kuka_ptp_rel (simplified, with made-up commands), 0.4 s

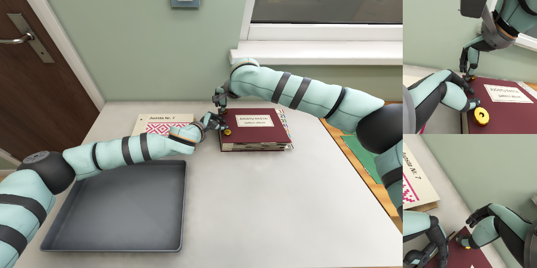R joints 97 47 -71 80 82 -72 67, 696 -89 76, 0 0 -100, 97 25 0, 31, tips 18 19 104, 17 63 105, 4 63 105. L joints 80 35 -68 96 25 -50 149, 622 -98 63, 18 -85 -50, -98 -19 -2, 4, tips 15 -27 104, 14 -52 105, 5 -37 61. Torso joints 113. Base. Head -2 31. Camera 245 -2 457, 65 -3 -76, -3 -100 1

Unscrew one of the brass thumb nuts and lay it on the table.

R: PTP_REL {A1 -0.87, A2 2.88, A3 0.21, A4 4.09, A5 -0.20, A6 -0.43, A7 1.38}
R: GRIP(36.0)
R: SET_thumb({thumb_x -4.0, thumb_y -2.1, thumb_z 0.2})
L: GRIP(5.4)
